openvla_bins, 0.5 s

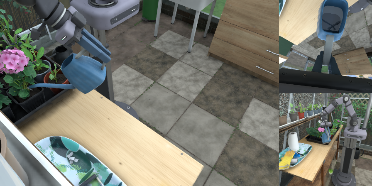R -110 -122 667, 62 47 63, -9 -76 65, 18. Camera 661, 3 -65 -76

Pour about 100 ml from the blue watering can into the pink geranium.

127 126 126 128 130 126 0
